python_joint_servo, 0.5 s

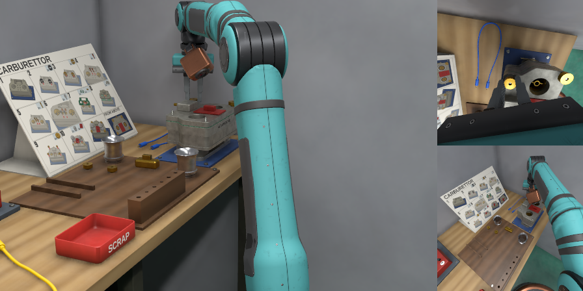R joints 19 16 77 0 86 -163, 782 -251 127, 0 0 -100, -59 -80 0, 22. Camera -736 673 539, 80 -53 -30, -55 -83 0
arm.servo_j([0.335, 0.282, 1.344, 0.001, 1.509, -2.841])
arm.gripper.move(0.022)

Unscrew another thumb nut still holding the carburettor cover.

arm.servo_j([0.334, 0.283, 1.343, -0.001, 1.513, -1.732])
arm.gripper.move(0.037)
